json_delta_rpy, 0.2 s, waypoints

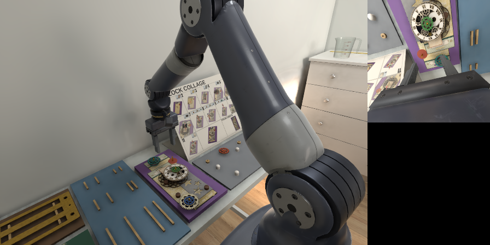R 559 -29 105, 0 0 -100, -2 100 0, 60. Base. Camera -15 310 537, 71 -54 -46, -63 -77 -7

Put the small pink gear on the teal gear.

{"arm": {"position": {"x": -86.1, "y": -127.5, "z": -12.1}, "rotation": {"roll": 0.1, "pitch": 0.5, "yaw": -0.5}}, "base": {"forward": 0.5, "left": 0.4, "turn_left": 0.0}}
